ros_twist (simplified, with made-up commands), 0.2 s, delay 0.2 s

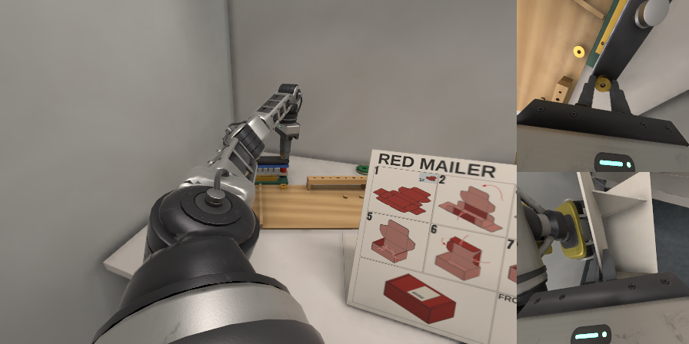R 242 -111 174, -46 35 -81, 87 0 -49, 3. L 347 696 117, 0 0 -100, 2 100 0, 26. Base. Head 74 29. Camera 66 87 404, 25 84 -48, 96 -28 0

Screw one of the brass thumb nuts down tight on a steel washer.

right_twist: {linear: {x: 0.000, y: 0.000, z: 0.000}, angular: {x: 0.00, y: 0.00, z: 0.00}}
right_gripper: {position: 0.000}
left_twist: {linear: {x: 0.000, y: 0.000, z: 0.000}, angular: {x: 0.00, y: 0.00, z: -2.04}}
left_gripper: {position: 0.021}
cmd_vel: {linear: {x: 0.000, y: 0.000}, angular: {z: 0.00}}
head: {pan: 0.00, tilt: 0.00}
